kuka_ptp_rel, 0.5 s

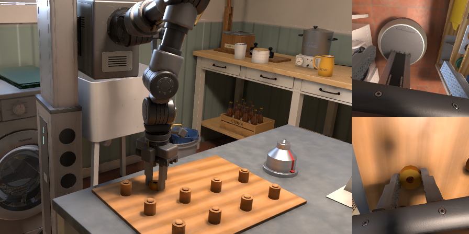R joints 9 115 -118 119 17 -3 -124, -33 -614 25, 0 0 -100, 35 -94 0, 34. L joints 121 -3 -89 124 -71 25 -139, 316 -18 263, 0 0 -100, 0 -100 0, 110. Torso joints 716. Base. Camera -537 -1473 536, 52 80 -30, 85 -53 6

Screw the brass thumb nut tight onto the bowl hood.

R: PTP_REL {A1 -7.64, A2 8.99, A3 19.77, A4 4.34, A5 -10.78, A6 3.88, A7 -0.10}
R: GRIP(24.5)
L: PTP_REL {A1 0.02, A2 -0.15, A3 -0.06, A4 -0.28, A5 -0.03, A6 0.07, A7 -0.15}
